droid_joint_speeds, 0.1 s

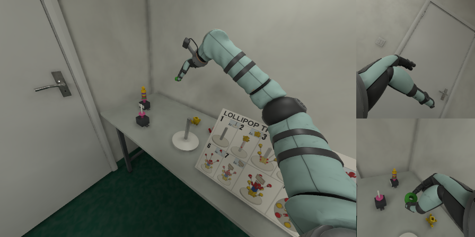R joints 96 67 -46 73 102 -88 88, 689 -273 346, 21 47 -86, 92 -40 0, 14, tips 12 21 104, 13 58 105, 5 38 53. L joints -34 21 74 139 127 -32 37, 259 486 299, 88 -48 0, -44 -80 -40, 81, tips 13 10 103, 18 -89 104, 3 -89 105. Torso joints 174. Base. Head -24 24. Camera 194 -37 506, 73 -37 -58, -40 -91 9

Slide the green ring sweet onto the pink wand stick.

[-0.01, 0.01, 0.00, -0.01, 0.00, 0.01, -0.01, 1.00, 0.000, 0.000, 0.000, 0.000, 0.000, 0.000, 0.000, 0.000, 0.000, -0.01, 0.00, 0.00, 0.02, -0.01, 0.02, 0.01, 0.00, 0.000, 0.000, 0.000, 0.000, 0.000, 0.000, 0.000, 0.000, 0.000, 0.000, 0.142, 0.193, 0.09, 0.00, 0.00]
